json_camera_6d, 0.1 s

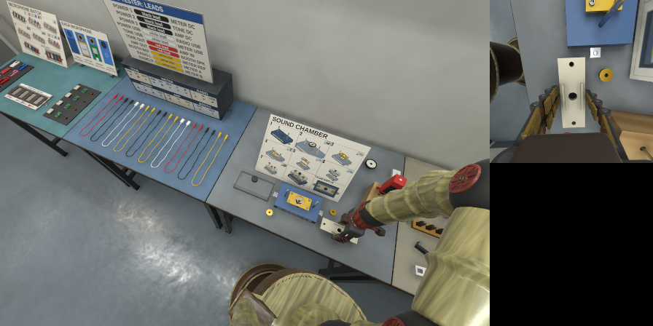R 403 288 921, 0 47 88, 41 -81 43, 57. Base. Camera 987, 0 -48 -88
{"arm": {"position": [0.403, 0.288, 0.921], "rotation": [-0.914, -0.357, 0.193, 0.406, -0.805, 0.432], "gripper": 0.057}, "base": [0.000, 0.000, 0.000]}

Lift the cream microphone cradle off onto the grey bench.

{"arm": {"position": [0.404, 0.287, 0.921], "rotation": [-0.914, -0.358, 0.192, 0.406, -0.806, 0.431], "gripper": 0.075}, "base": [0.000, 0.000, 0.000]}
